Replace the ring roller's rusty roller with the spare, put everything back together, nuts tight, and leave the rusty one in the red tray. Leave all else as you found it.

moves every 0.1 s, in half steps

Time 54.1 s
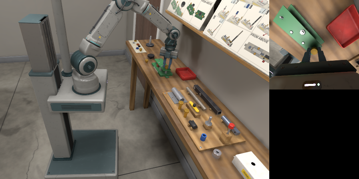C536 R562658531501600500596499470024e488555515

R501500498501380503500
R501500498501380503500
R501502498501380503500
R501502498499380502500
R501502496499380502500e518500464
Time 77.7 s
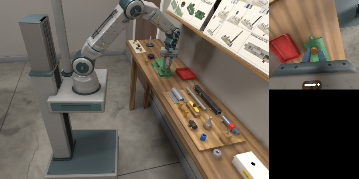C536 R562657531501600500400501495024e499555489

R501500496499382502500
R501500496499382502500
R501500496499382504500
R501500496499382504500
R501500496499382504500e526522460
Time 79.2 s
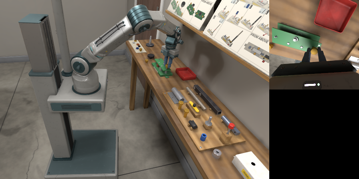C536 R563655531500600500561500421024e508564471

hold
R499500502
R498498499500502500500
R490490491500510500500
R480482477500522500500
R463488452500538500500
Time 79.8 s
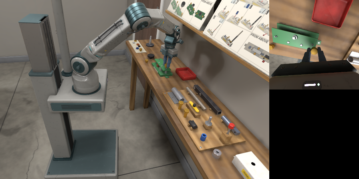C536 R560653528500600500553500415024e506562470

R448506433500550500500
R444530427500556500500
R449548437500556500500
R465558459500550500500
R480556477500540500500
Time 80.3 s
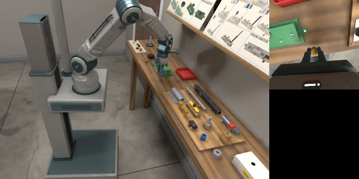C536 R548663514500600500510500400024e496554465

R492546491500526500500
R497534495500516500500
R501522498500508500500
R500514500
R500508500
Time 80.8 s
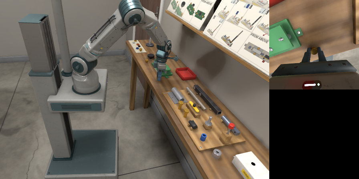C536 R548670513500600500499500400024e499556467

R500506500500500500512
hold
R500504500
hold
hold
hold
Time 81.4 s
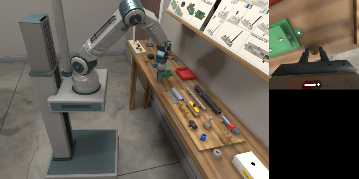C536 R548671513500600500499500400036e499556467

R500484500
R500466500500502500504
R501450504500514500500
R502446513500530500512
R512446542498558499500
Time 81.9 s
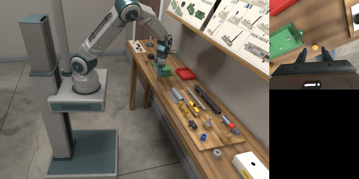C536 R548661515500600500485500401052e495552468

R521452572499584497513
R527466597499600497500
R529482604500604500504
R531494605500602500500
R531500600499596497500
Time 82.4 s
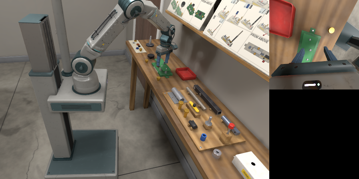C536 R556655539500600500416500446069e498554485

R521500578499574497500
R513500550501550498500
R508500521501526498500
R502500507
hold
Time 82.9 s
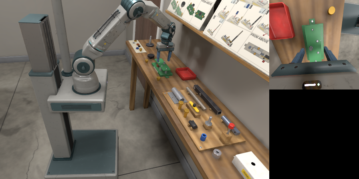C536 R558655548501600500403500475069e500557495

hold
hold
hold
R499508502
R499518504
R499528504
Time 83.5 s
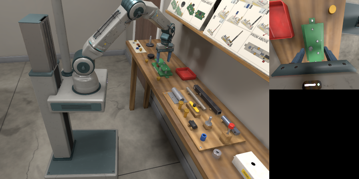C536 R558657549501600500403501475069e501557496

R500528500
R501524498
R501518498
R500512500
hold
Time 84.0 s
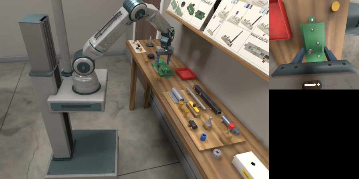C536 R558662549501600500403500475069e503559497

hold
R500498500500498500478
hold
hold
R500500500
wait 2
R500488500
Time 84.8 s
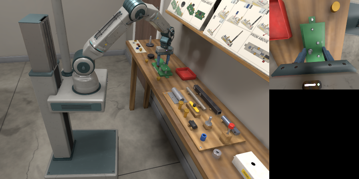C536 R558662549501600500403501474056e503559497

R500476500
R500464500
R496462499
R479468493
R454474485
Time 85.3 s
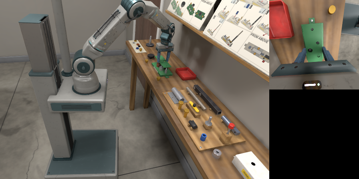C536 R557655548501600500403501474056e499556495

R425492478
R409512475
R416544475499502502500
R435562479
R464560488
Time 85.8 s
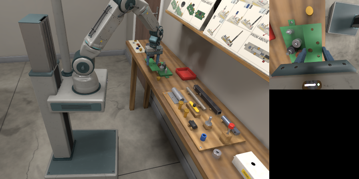C536 R538662543500600500403500475056e490549493

R484542497
R496520501
hold
hold
hold
hold
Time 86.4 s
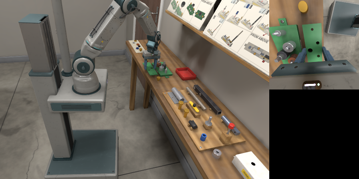C536 R536668543500600500403500475056e492551494

R500506500
R501516498
R501522498
R500518500
R497510501
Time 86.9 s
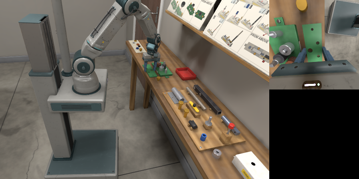C536 R536672543500600500403500475056e494552495

R498506499500500500512
hold
hold
hold
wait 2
R503488499499488496500
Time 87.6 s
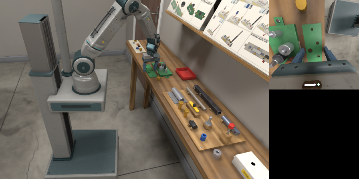C536 R536672543500600500403500475068e494552495

R504472499499476489490
R511458504499454479500
R518454508495434469492
R529458516488424465500
R535462522485422463492
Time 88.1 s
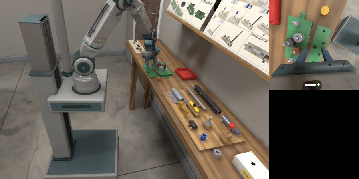C536 R539663544520598501424516437051e486546494

R542470526479424462500
R544476527475426460500
R545482529471428461500
R547486530468432462500
R542490526469444467500e504510527
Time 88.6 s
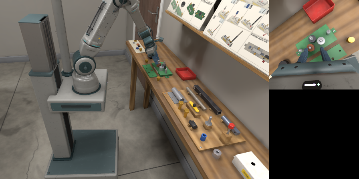C536 R550658551550586502484512402043e481545501

R531492521473458472500
R517496512484476484500
R507498504
hold
hold
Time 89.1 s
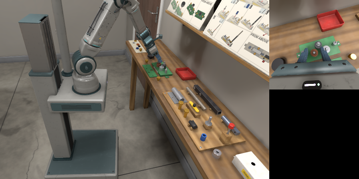C536 R554657554560580503505500400043e482547504

hold
R497514501
R496526501
R496536501
R498536499501500498500
R500532500
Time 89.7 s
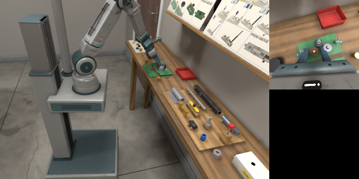C536 R554663554560580503504500400043e485549506

R500524500
R500512500
R500506500
hold
hold
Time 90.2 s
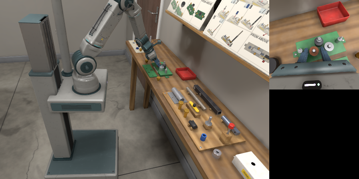C536 R554667554560580503504500400043e487551508

R500500500500500500478
hold
hold
hold
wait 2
R500486500
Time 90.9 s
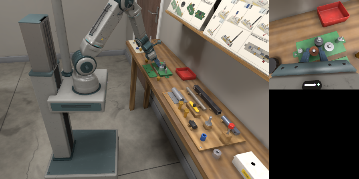C536 R554667554560580503504500400031e487551508

R500474500
R500462500
R498460499
R499458497
R503458497
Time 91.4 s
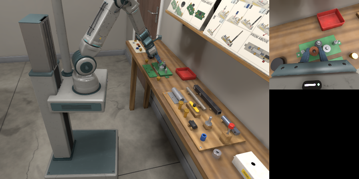C536 R554658554560580503504500400031e482547505

R523460488
R547462477499498502500
R572474465
R589488458500496500500
R599498454
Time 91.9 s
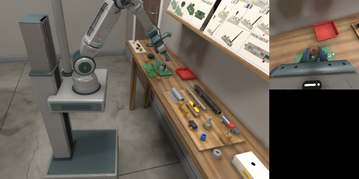C536 R569651547560580504506500400031e484547499

R601500453500496500500
R599500454500496500500
R597506454500496500500
R592520456
R582532461501496498500
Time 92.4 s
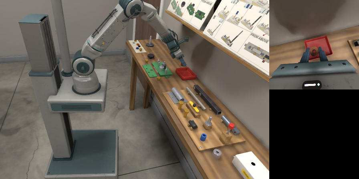C536 R592652536560580505509500400031e498555492

R554538476
R527532488
R507518498
hold
R498500499
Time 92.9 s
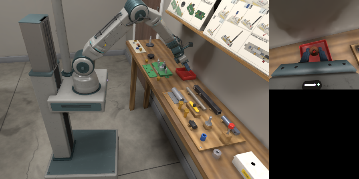C536 R599659533560580506510500401031e504560491

hold
hold
hold
R501510503
R501522503
R501530503
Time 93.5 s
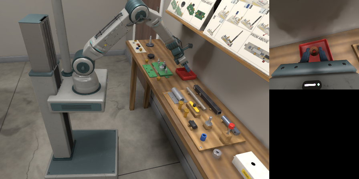C536 R599662533560580506510500401031e505561492

R500528500
R501526498
R500526500
R499520502
R500516500
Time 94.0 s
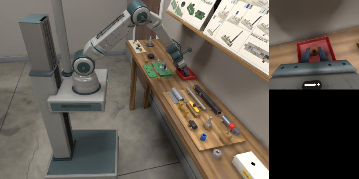C536 R599668533560580506510500401031e507564496

R501510498
R500504500500500500512
R498504499
hold
hold
hold
